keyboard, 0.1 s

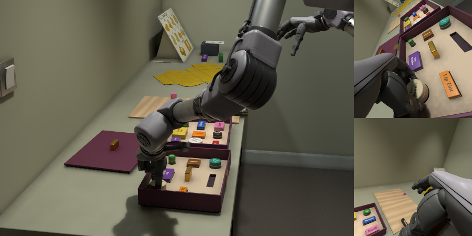R 371 342 1746, -56 82 6, -43 -36 83, 96, tips 15 -12 123, 26 105 124, 5 106 125, -16 106 122, -40 102 103. L -53 631 1245, 0 100 0, 8 0 -100, 38, tips 14 -20 124, 23 -73 126, 5 -72 125, -12 -43 56, -28 -40 51. Base. Camera 676, 0 33 94, 100 0 0

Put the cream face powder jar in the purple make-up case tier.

L> f3 x15
